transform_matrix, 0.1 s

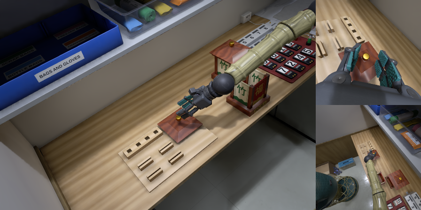R 784 161 1030, 56 53 -64, 69 -72 1, 50. Camera 133 641 1901, 62 -34 -71, -61 -77 -17
matrix: 0.462 0.691 0.556 0.784 0.447 -0.723 0.527 0.161 0.767 0.005 -0.642 1.030; gripper: 0.050

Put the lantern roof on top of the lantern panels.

matrix: 0.462 0.691 0.556 0.785 0.446 -0.723 0.527 0.162 0.766 0.005 -0.642 1.027
